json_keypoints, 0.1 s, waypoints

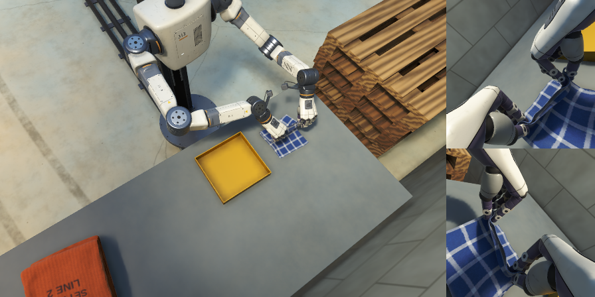R 650 50 879, 10 4 -99, 94 31 11, 0, tips 15 38 125, 26 48 125, 9 51 127, -10 43 56, -22 41 51. L 681 172 892, 8 -6 -99, -81 58 -10, 0, tips 14 -39 125, 19 -52 126, 4 -51 126, -13 -47 121, -28 -49 109. Base. Camera 878 -531 2006, -28 29 -91, 68 73 2
{"right": {"points": [637.9, 44.8, 998.6, 640.1, 46.5, 878.2, 659.0, 52.7, 880.3], "thumb": [14.6, 38.2, 125.2], "index": [25.8, 47.6, 124.9], "middle": [8.6, 51.3, 126.6], "ring": [-10.0, 43.0, 55.8], "little": [-21.7, 41.3, 50.7]}, "left": {"points": [671.8, 179.2, 1011.3, 673.4, 177.4, 890.9, 689.5, 165.7, 892.9], "thumb": [13.8, -39.2, 125.4], "index": [19.1, -52.2, 126.1], "middle": [4.0, -51.0, 125.6], "ring": [-12.9, -46.7, 121.2], "little": [-27.9, -48.7, 108.8]}, "base": [0.0, 0.0, 0.000]}

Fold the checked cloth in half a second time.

{"right": {"points": [646.3, 44.0, 990.7, 647.9, 44.4, 870.2, 666.8, 50.6, 872.2], "thumb": [17.8, 62.1, 115.2], "index": [20.8, 37.9, 121.0], "middle": [4.6, 39.0, 119.4], "ring": [-10.1, 43.2, 55.7], "little": [-21.3, 41.3, 50.7]}, "left": {"points": [681.3, 176.6, 1003.4, 682.0, 175.9, 883.0, 698.2, 164.3, 884.8], "thumb": [17.8, -63.5, 115.8], "index": [19.4, -37.3, 120.2], "middle": [4.0, -44.7, 122.9], "ring": [-12.8, -47.6, 121.1], "little": [-27.6, -49.5, 109.2]}, "base": [0.0, 0.0, 0.001]}
